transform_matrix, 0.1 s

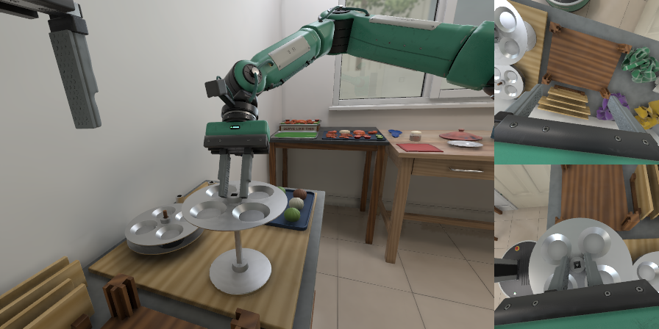R 576 -34 1002, -5 57 -82, 100 6 -1, 25. L 639 205 1151, 0 0 -100, 0 100 0, 110. Base. Camera 449 302 1164, 27 -91 -31, -96 -27 -5
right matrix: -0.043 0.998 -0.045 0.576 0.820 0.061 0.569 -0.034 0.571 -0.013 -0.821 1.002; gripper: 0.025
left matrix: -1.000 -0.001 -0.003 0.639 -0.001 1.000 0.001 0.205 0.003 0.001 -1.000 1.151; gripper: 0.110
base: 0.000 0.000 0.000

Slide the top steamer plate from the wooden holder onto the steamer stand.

right matrix: -0.043 0.998 -0.042 0.576 0.820 0.059 0.570 -0.035 0.571 -0.010 -0.821 0.975; gripper: 0.000
left matrix: -1.000 -0.001 -0.001 0.639 -0.001 1.000 0.001 0.205 0.001 0.001 -1.000 1.152
